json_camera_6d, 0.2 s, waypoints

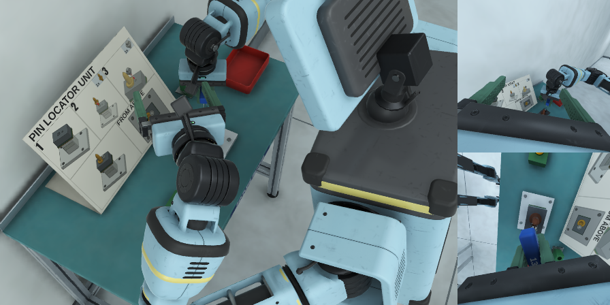R -61 -140 1221, 1 54 84, -100 -2 2, 20. L -97 -100 819, -32 -68 66, 94 -18 28, 110. Base. Camera 2023, 0 -54 -84
{"right": {"position": [-0.061, -0.140, 1.221], "rotation": [-0.030, 0.843, -0.537, -1.000, -0.022, 0.021], "gripper": 0.020}, "left": {"position": [-0.097, -0.100, 0.819], "rotation": [0.070, -0.716, -0.694, 0.945, -0.176, 0.276], "gripper": 0.110}, "base": [0.000, 0.000, 0.000]}

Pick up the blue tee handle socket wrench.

{"right": {"position": [-0.061, -0.140, 1.221], "rotation": [0.404, 0.771, -0.492, -0.915, 0.343, -0.213], "gripper": 0.000}, "left": {"position": [-0.097, -0.100, 0.819], "rotation": [0.070, -0.716, -0.695, 0.945, -0.176, 0.276], "gripper": 0.110}, "base": [0.000, 0.000, 0.000]}
